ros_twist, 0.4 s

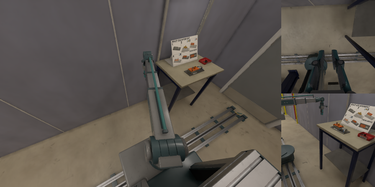R 714 -254 908, 0 -1 -100, 0 -100 1, 19. Base. Camera 25 137 1558, 58 -27 -77, -43 -90 0

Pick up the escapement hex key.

twist: {linear: {x: 0.000, y: 0.000, z: 0.000}, angular: {x: 0.00, y: 0.00, z: 0.00}}
gripper: {position: 0.019}
cmd_vel: {linear: {x: -0.002, y: 0.282}, angular: {z: 0.000}}
